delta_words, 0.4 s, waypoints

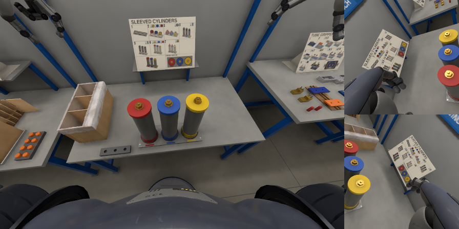R 359 132 380, 0 100 -1, -70 0 71, 96, tips 15 -32 111, 21 124 112, 4 125 112, -12 126 109, -30 121 88. L -361 139 378, 0 100 0, -70 0 -71, 46, tips 15 -16 124, 23 -77 125, 6 -77 125, -10 -40 66, -21 -39 60. Base. Head 0 55. Camera 1500, 0 82 57, 100 0 0

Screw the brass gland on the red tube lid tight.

done
